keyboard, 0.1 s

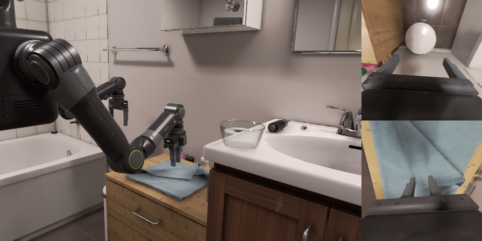R -10 399 1051, 4 100 5, 44 -7 90, 32. L -329 323 1426, 0 100 0, -77 0 64, 110. Camera 479, 1 21 98, 100 -3 0

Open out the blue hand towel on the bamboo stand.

R> d8 f5 s4 k1 q2
